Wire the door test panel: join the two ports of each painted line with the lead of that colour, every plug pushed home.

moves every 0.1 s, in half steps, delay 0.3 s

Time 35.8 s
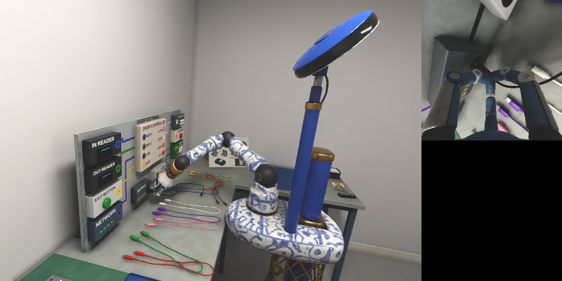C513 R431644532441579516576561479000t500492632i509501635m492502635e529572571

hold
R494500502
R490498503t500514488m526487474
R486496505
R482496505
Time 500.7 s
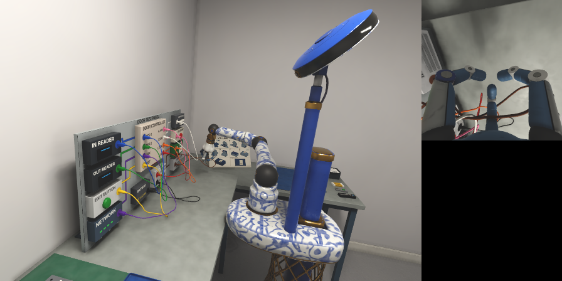C513 R498628634483597519564525428025t500479633i517510632m482510633e581579586

Rt500482511i516509511m484509511
Rt500484507i513508506m487508506
hold
hold
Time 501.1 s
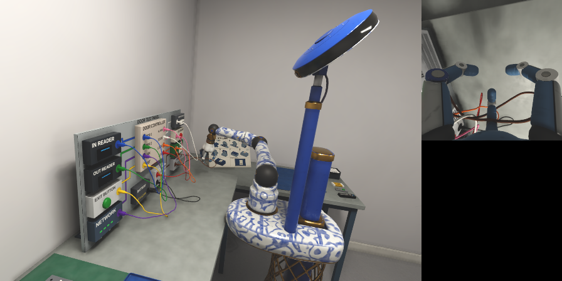C513 R498628634483597519564525428064t500460642i535520642m465520642e581579586

Ri502501500
hold
hold
Rt500497500i503501500m497501500
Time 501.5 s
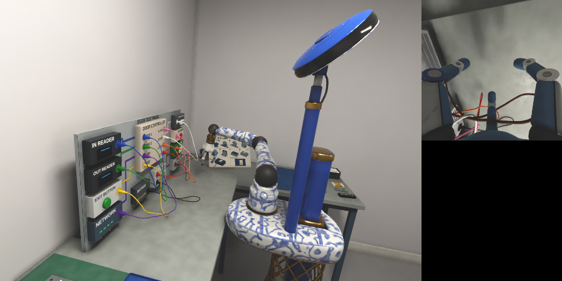C513 R498628634483597519564525428089t500447647i546527646m455527646e581579586

R500496498t500491500i507504500m492504500
R502490498t500488500i510506500m490505500
R504480496t500491500
R504474496
R506472494m498501500e504494498
R506470494
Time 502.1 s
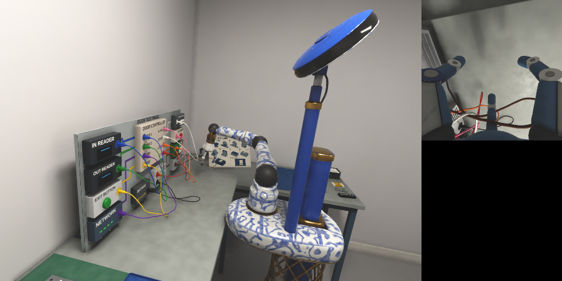C513 R499626633483597519564525428110t500437647i554532647m446531646e582578586

R506470496
R506470496
R504472494500500502500
R504474494
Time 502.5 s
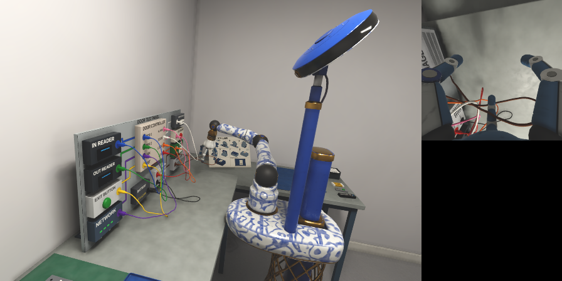C513 R500620632483597519564525428113t500436647i556532647m444532646e582575585

R504480496
R502488498
hold
R500498500
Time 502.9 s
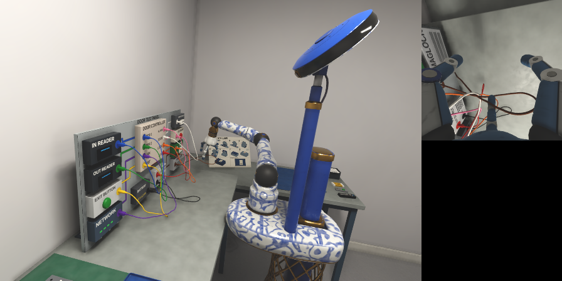C513 R501614631482597519564526428113t500435647i556533647m444532646e583573584

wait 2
R502496496496500500500t500497500i502501500m498501500
R504490492492500502500t500492500i507504500m493504500
R507484488490500505500t500487500i512506500m488507500
R509482483486500505500t500486500i513507500m487508500
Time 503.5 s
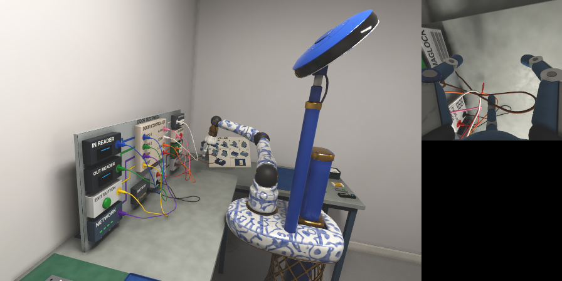C513 R501614631482597519564526428113t500435647i556533647m444532646e583572584

R509480483484500503500t500491500i509505500
R509480483484500503500t500495500
R509480481484500505500
R511480481482500505500
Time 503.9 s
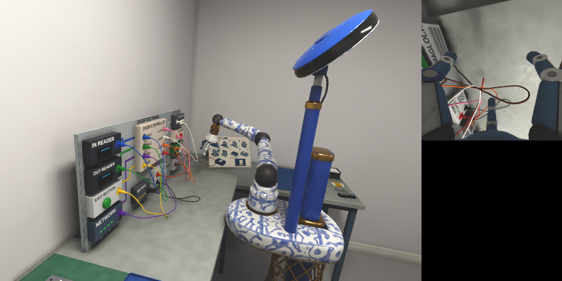C513 R502610627480597510563521426142t500421647i569540647m431540646e584572584

R509480483482500505500
R507480484484500503500
R509480483484500503500
R509480483484498503500
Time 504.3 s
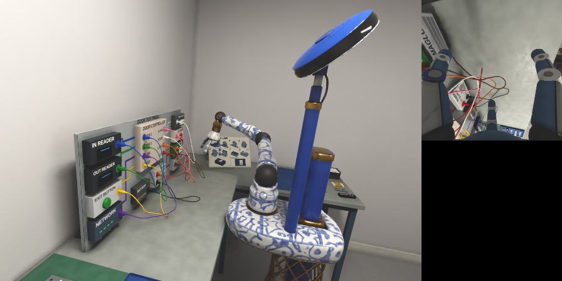C513 R504606624477597500563515424142t500418647i571541647m429541646e585572584

R509480483482498503500
R509480483484500503500
R507486486486500501500e500490496
R505490490490500501500e498486496
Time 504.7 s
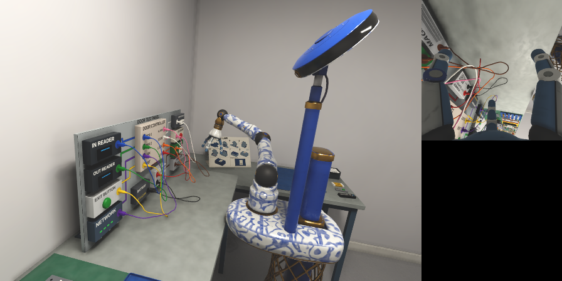C513 R506602619474596487563506423142t500418647i571541647m429541646e584572584

R502494494
hold
hold
hold
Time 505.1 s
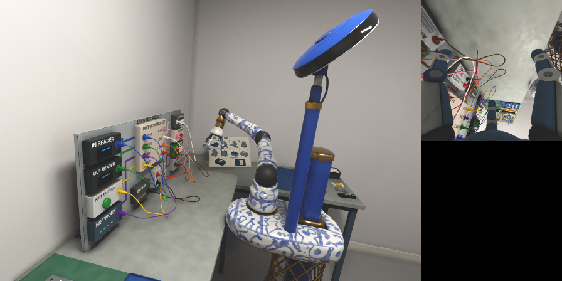C513 R508599616473594478563500422142t500418647i571541647m429541646e584570583

hold
hold
hold
hold
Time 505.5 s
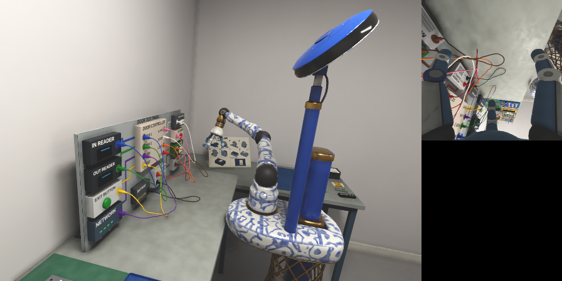C513 R508599616473594478563500422142t500418647i571541647m429541646e584570583

hold
hold
hold
hold
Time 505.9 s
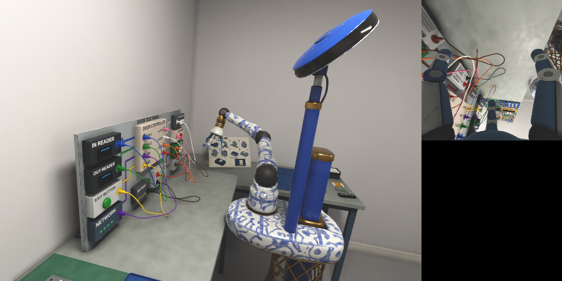C513 R508599616473594478563500422142t500418647i571541647m429541646e584570583

hold
hold
hold
hold
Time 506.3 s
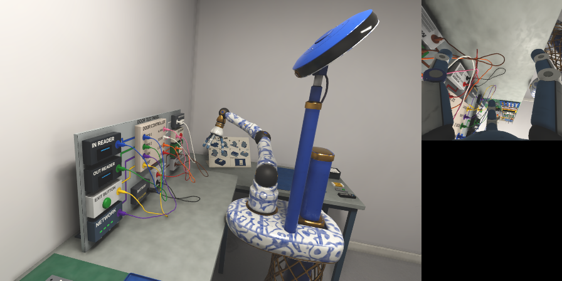C513 R508599616473594478563500422142t500418647i571541647m429541646e584570583

done
